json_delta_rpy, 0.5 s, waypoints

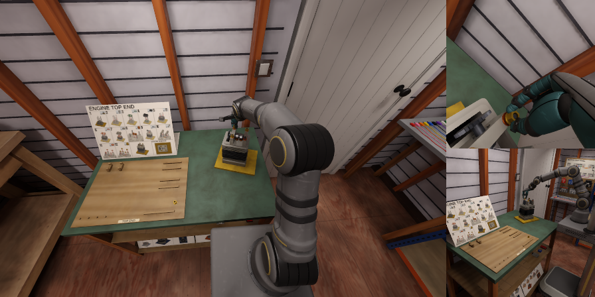R 599 61 230, 2 0 -100, 100 -4 2, 0, tips 5 32 104, 21 45 105, 5 38 57. Base. Camera 17 154 746, 65 -4 -76, -6 -100 0

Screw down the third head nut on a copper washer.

{"arm": {"position": {"x": 0.4, "y": 0.4, "z": -0.1}, "rotation": {"roll": 0.1, "pitch": 0.0, "yaw": 0.0}, "grip": 0.01, "thumb": {"thumb_x": 10.5, "thumb_y": 7.6, "thumb_z": -2.6}, "index": {"index_x": -5.3, "index_y": -6.0, "index_z": -3.7}, "middle": {"middle_x": 0.0, "middle_y": 0.0, "middle_z": 0.1}}, "base": {"forward": 0.0, "left": 0.1, "turn_left": 0.0}}
